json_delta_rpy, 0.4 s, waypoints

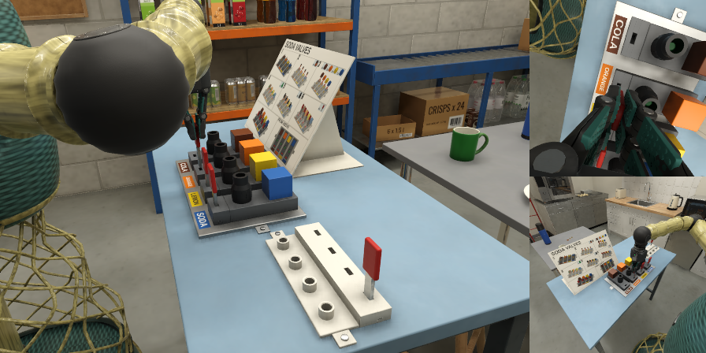R 515 -138 133, 1 0 -100, 100 4 1, 7. Base. Camera 445 -998 405, 23 88 -42, 96 -27 -4

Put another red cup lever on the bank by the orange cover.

{"arm": {"position": {"x": 0.5, "y": 1.0, "z": -17.4}, "grip": 0.00}}
